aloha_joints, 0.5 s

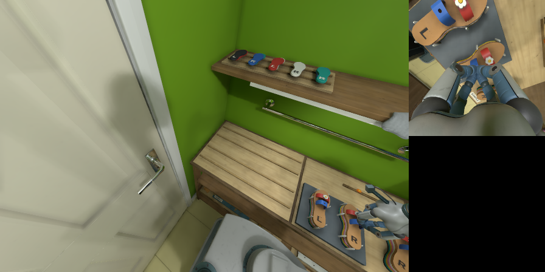R joints 77 -58 12 117 0 50 55, 416 -274 875, 2 0 -100, 27 -96 1, 2, tips 0 -10 158, 9 0 158, 0 11 158, -10 0 157. Torso joints 529. Base. Camera 2 207 1496, 54 35 -77, 55 -83 0
[1.348, -1.005, 0.215, 2.042, -0.006, 0.868, 0.962, 0.01, 0.000, -0.010, 0.158, 0.009, 0.000, 0.158, 0.000, 0.011, 0.158, -0.010, 0.000, 0.157, 0.529, 0.000, 0.000, 0.000]

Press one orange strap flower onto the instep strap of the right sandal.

[1.337, -0.994, 0.190, 2.027, -0.002, 0.921, 0.959, 0.19, 0.000, -0.025, 0.157, 0.025, 0.000, 0.157, 0.000, 0.026, 0.157, -0.025, 0.000, 0.158, 0.529, 0.000, 0.000, 0.000]
